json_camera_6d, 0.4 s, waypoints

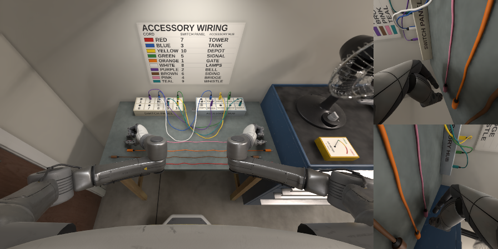R 365 69 773, 87 30 40, 1 -81 58, 4, tips 16 35 134, 17 65 136, 6 47 81, -11 43 71. L -283 70 773, -86 30 41, 0 81 -58, 5, tips 16 -35 134, 17 -66 135, 7 -47 81, -11 -43 71. Base. Head 0 54. Camera 703, 0 -58 -81
{"right": {"position": [0.365, 0.069, 0.773], "rotation": [-0.500, 0.499, 0.708, 0.015, -0.813, 0.583], "gripper": 0.004, "thumb": [0.016, 0.035, 0.134], "index": [0.017, 0.065, 0.136], "middle": [0.006, 0.047, 0.081], "ring": [-0.011, 0.043, 0.071]}, "left": {"position": [-0.283, 0.070, 0.773], "rotation": [0.503, 0.503, 0.703, 0.004, 0.812, -0.584], "gripper": 0.005, "thumb": [0.016, -0.035, 0.134], "index": [0.017, -0.066, 0.135], "middle": [0.007, -0.047, 0.081], "ring": [-0.011, -0.043, 0.071]}, "base": [0.000, 0.000, 0.000], "head": [0.002, 0.949]}

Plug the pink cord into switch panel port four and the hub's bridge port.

{"right": {"position": [0.365, 0.083, 0.793], "rotation": [-0.498, 0.503, 0.707, -0.001, -0.815, 0.579], "gripper": 0.005, "thumb": [0.016, 0.036, 0.134], "index": [0.016, 0.066, 0.136], "middle": [0.006, 0.047, 0.081], "ring": [-0.011, 0.044, 0.071]}, "left": {"position": [-0.282, 0.083, 0.792], "rotation": [0.499, 0.509, 0.701, -0.015, 0.814, -0.580], "gripper": 0.005, "thumb": [0.016, -0.035, 0.134], "index": [0.017, -0.066, 0.135], "middle": [0.007, -0.047, 0.080], "ring": [-0.011, -0.043, 0.071]}, "base": [0.000, 0.000, 0.000], "head": [0.004, 0.948]}
